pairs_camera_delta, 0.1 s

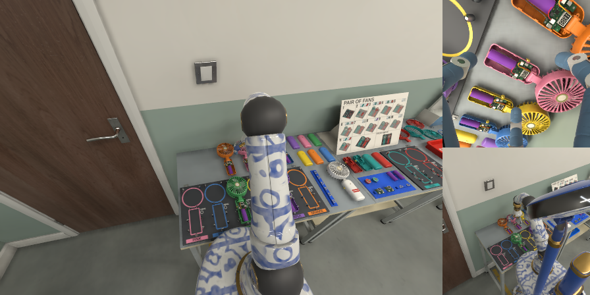R 137 39 857, 1 69 73, -20 -71 67, 106, tips 0 -61 147, 53 30 147, -53 30 147. Base. Camera 730, 0 -69 -73

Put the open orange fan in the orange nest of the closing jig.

position x=-43 y=-23 z=+21 rotation rx=+0.5 ry=+0.0 rz=+0.0 grip=+1 thumb thumb_x=+0 thumb_y=+0 thumb_z=+0 index index_x=+0 index_y=+0 index_z=+0 middle middle_x=+0 middle_y=+0 middle_z=+0 | base forward=+0 left=+0 turn_left=+0.0
